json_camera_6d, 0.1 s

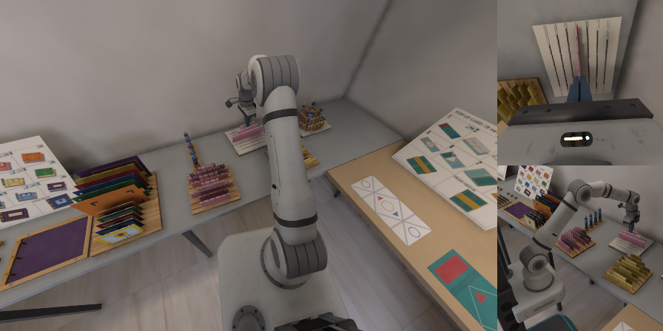R -7 -222 883, 3 59 81, -47 -71 53, 1. Camera 1482, 0 -61 -79
{"arm": {"position": [-0.007, -0.222, 0.883], "rotation": [-0.884, 0.393, -0.252, -0.466, -0.707, 0.531], "gripper": 0.001}}

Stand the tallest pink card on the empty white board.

{"arm": {"position": [-0.006, -0.220, 0.887], "rotation": [-0.884, 0.394, -0.253, -0.467, -0.706, 0.532], "gripper": 0.000}}
